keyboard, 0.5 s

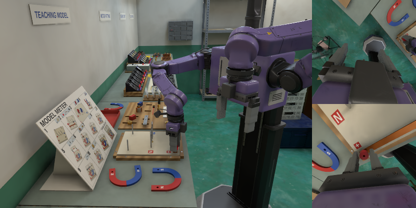R 71 518 859, 0 100 0, 39 0 92, 34. L 218 281 598, 0 100 0, -49 0 87, 94. Base. Camera 558, -1 35 94, 100 2 0

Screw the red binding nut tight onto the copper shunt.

R> a1 r1 s1 q58
